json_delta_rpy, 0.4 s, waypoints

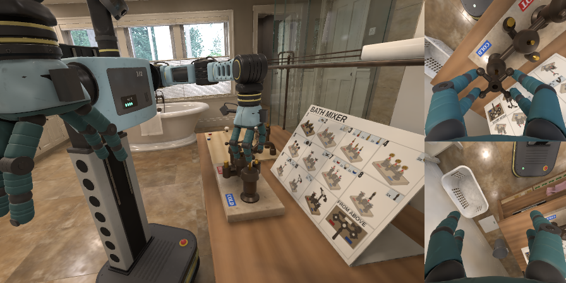R 344 -429 304, 0 0 -100, 0 100 0, 112, tips 19 -66 131, 19 66 131, -19 66 131, -19 -66 131. L 527 -78 189, 0 0 -100, 36 93 0, 52, tips 18 34 131, 19 -35 131, -19 -34 131, -19 34 131. Base. Camera 586 -578 416, -30 89 -36, 95 29 -7

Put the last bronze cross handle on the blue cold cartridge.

{"right": {"position": {"x": 0.2, "y": 0.5, "z": 0.1}}, "left": {"position": {"x": 1.8, "y": 1.5, "z": -0.4}, "rotation": {"roll": -0.2, "pitch": -0.4, "yaw": 0.2}, "grip": 0.34, "thumb": {"thumb_x": 0.1, "thumb_y": -7.5, "thumb_z": -0.8}, "index": {"index_x": 0.0, "index_y": 12.9, "index_z": -1.9}, "middle": {"middle_x": 0.0, "middle_y": 12.5, "middle_z": -1.8}, "ring": {"ring_x": 0.0, "ring_y": -12.4, "ring_z": -1.8}}, "base": {"forward": -0.1, "left": -0.1, "turn_left": 0.0}}
